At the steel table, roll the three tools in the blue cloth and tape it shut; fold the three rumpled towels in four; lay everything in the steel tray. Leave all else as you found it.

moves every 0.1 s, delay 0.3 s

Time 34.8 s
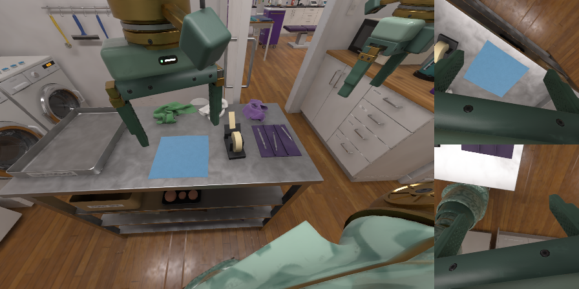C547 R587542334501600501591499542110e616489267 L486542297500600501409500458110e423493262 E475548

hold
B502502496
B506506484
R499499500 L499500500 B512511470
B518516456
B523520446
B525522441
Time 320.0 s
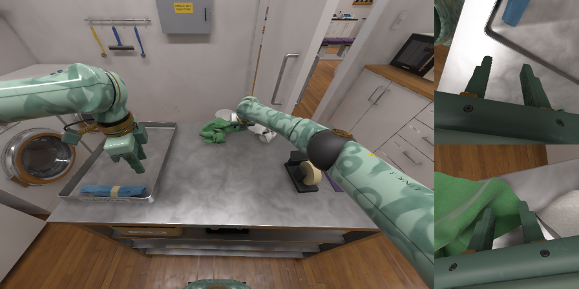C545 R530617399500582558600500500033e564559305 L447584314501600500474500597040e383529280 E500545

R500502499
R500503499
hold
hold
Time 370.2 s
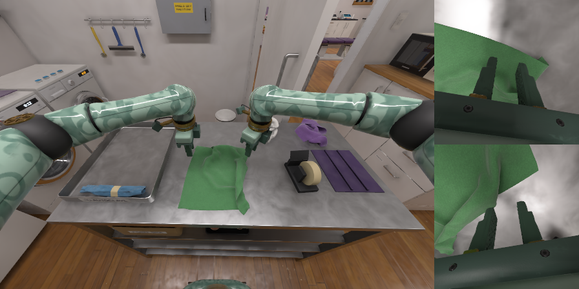C545 R533604345499600505563497577029e593539301 L475603345499600505501495600027e415548302 E500545

R499504514499482499500 L503503515499500500500
R499503514499482500500 L504504515
R499503515500482500500 L504504515499500500500
R499503514500483499500 L504503514
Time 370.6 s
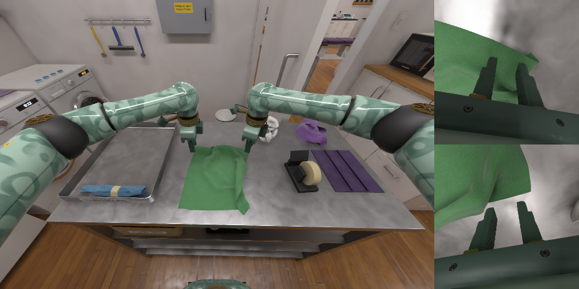C545 R533606351500600503540498592029e589543302 L477605352499600503501497600027e422549304 E500545

R500503513500484499500 L503503513500500500500
R499502511500486499500 L503503512500500500500
R499502507500490499500 L502502508
R500501505500494500500 L501500504500500500500
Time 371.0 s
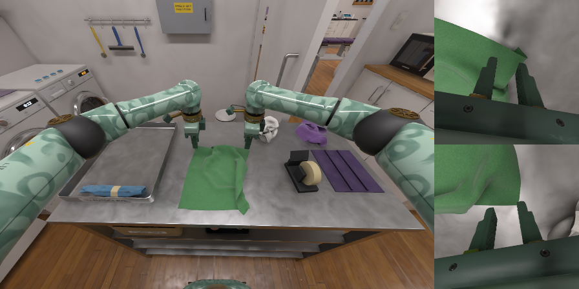C545 R533607358500600501513499599029e583546304 L478606359500600501501499600027e429550305 E500545

hold
L500499500
L500500500
hold
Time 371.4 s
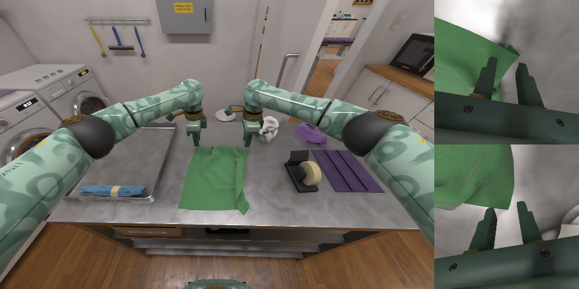C545 R533608361500600500500500600029e579548305 L479607362500600500501500600027e435551305 E500545

hold
R501501499500503500500 L501501500500502500500
R501503498500507500500 L501503500500505500500
R501506498500511500500 L502506501500509500500
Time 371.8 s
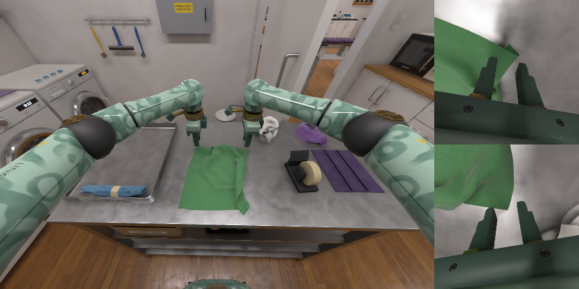C545 R532608361500600500500500600029e579548305 L479608363500600500501500600027e435551306 E500545

R502507497500514500500 L502507501500512500500
R502508497500515500500 L502508501500512500500
R502508497500515500500 L503508501500512499500
R502508497500514500500 L502508501500511499500
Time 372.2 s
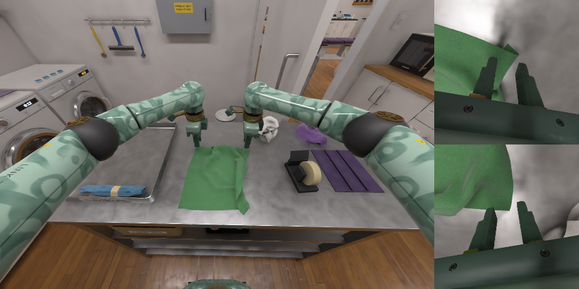C545 R533610360500600500513500599029e579548305 L480610363499600500511500599027e436552305 E500545

R502509497500512500500 L502508501501509500500
R501510498500509500500 L501509500501506500500
R500509499500506500500 L500510500500504500500
R500507500500503500500 L500508500500502500500
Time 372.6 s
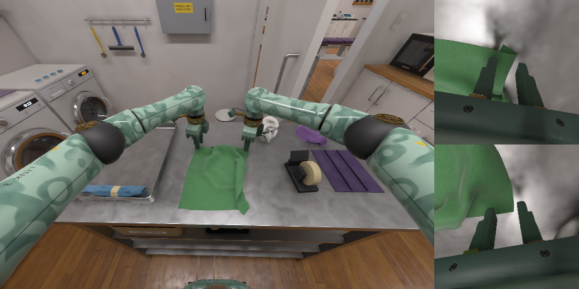C545 R534614359500600500534500594029e580549304 L481613364500600500528500596027e439555305 E500545

R500505499500502500500 L500504500500501500500
R500502499 L500502499500501500500
hold
hold
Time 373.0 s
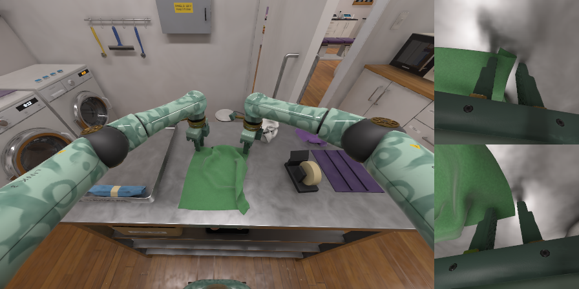C545 R534618359500600500542500591029e580551304 L481617364500600500533500594027e440557305 E500545

hold
R500500499
R500501499 L500501499
R500502500 L500502499
R500503500 L500503500
R500503500
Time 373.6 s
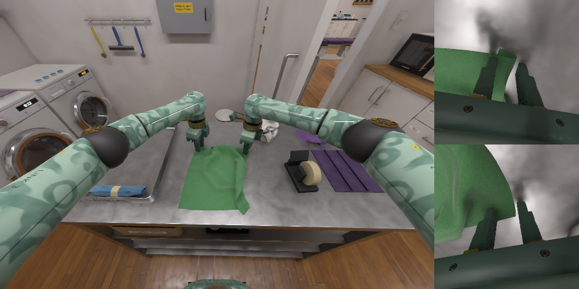C545 R534619359500600500542500591029e580552304 L481618364500600500534500594027e440557305 E500545

R500503500 L500503499
hold
hold
R500503500500500500494 L500503500500500500496
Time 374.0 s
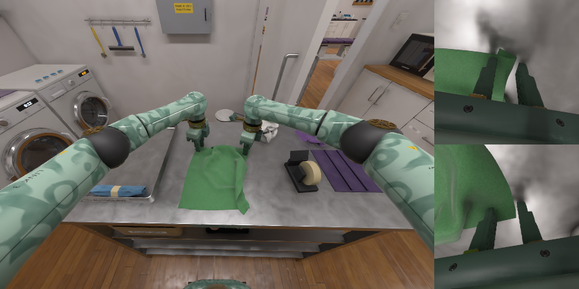C545 R534620359500600500542500591029e580552304 L481618364500600500534500594027e441557305 E500545

hold
hold
R500502500
hold
hold
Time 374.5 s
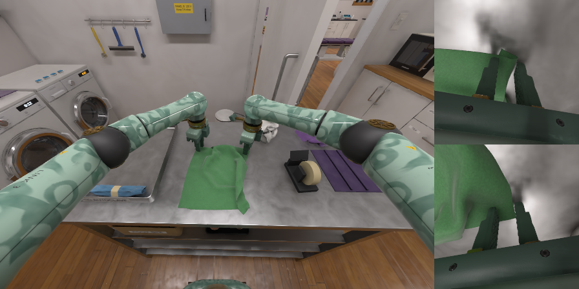C545 R534620359500600500542500591023e580553304 L481618364500600500534500594023e441557305 E500545

R500503500
hold
R500502500
hold
hold
R500503500
hold
hold
R500502500
hold
R500503500
hold
hold
R500502500
hold
R500503500
hold
hold
hold
R500502500
hold
R500503500
hold
hold
hold
hold
R500502500
hold
R500503500
hold
hold
hold
hold
hold
R500502500
hold
R500503500
hold
hold
hold
hold
hold
R500502500
hold
R500503500500500500495 L500503500500500500495
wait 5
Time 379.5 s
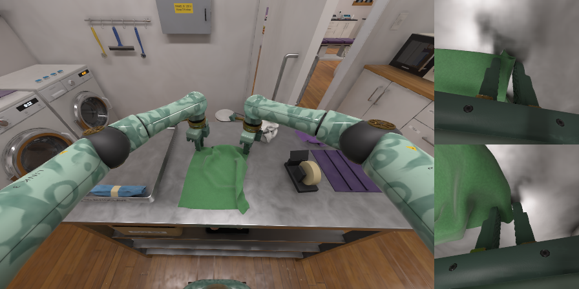C545 R534620359500600500542500591018e580553305 L481618364500600500534500594018e441557305 E500545

hold
R500502500
hold
R500503500
hold
hold
hold
hold
hold
hold
hold
hold
hold
R501502500
hold
R500503500
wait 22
R500502500
hold
R500503500
hold
hold
hold
R500503500501500499494 L500504500500500500494
hold
R501503500500500500500 L500503500
hold
R501503500500500500497 L500503500500500500496
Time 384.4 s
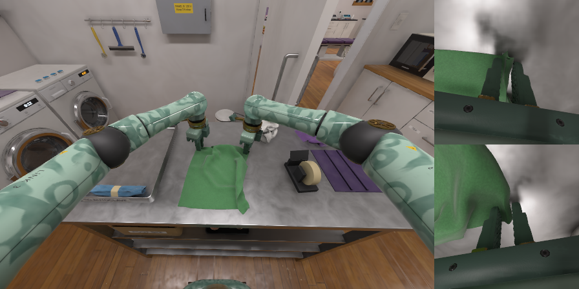C545 R534620359500600500542500591012e580553305 L481618364500600500534500594013e441557305 E500545

R501503500500500500505
L500503499500500500497
hold
R501503500500500500495 L500504500
